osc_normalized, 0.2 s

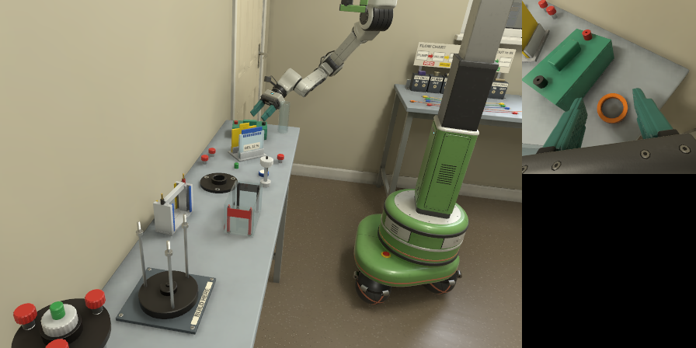R 747 248 54, 44 67 -60, 84 -55 0, 62. Base. Camera 312 1827 619, 22 -86 -46, -96 -28 5

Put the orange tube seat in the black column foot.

[0.023, 0.030, -0.066, 0.000, 0.000, 0.000, -0.32, 0.000, 0.000, 0.000]
